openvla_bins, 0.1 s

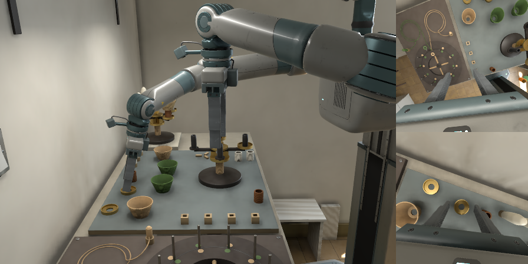R -234 164 1150, -22 94 26, -17 -30 94, 76. L 47 11 818, 3 95 32, 20 -32 93, 70. Base. Camera 564, -3 -95 -31

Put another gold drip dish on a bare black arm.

128 133 130 128 128 128 151 128 128 128 128 128 128 140 128 128 128
